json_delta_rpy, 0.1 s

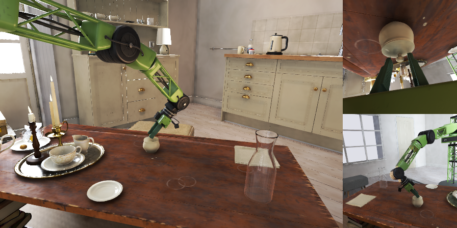R 985 231 510, -52 33 -79, -53 -85 0, 38. Base. Camera 298 -600 944, 68 67 -28, 70 -71 2

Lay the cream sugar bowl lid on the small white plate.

{"arm": {"position": {"x": -1.3, "y": 0.3, "z": -1.4}}}
